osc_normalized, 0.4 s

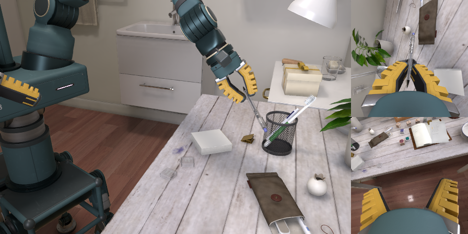R 496 -206 216, 66 21 -72, 26 -96 -4, 87. L 735 231 188, 61 18 -77, -67 -41 -62, 7. Camera 1023 -401 455, -56 70 -44, 78 62 1

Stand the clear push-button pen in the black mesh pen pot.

[0.000, 0.000, 0.000, 0.000, 0.000, 0.000, -1.00, 0.087, 0.405, 0.150, 0.453, 0.197, -0.591, 0.87]
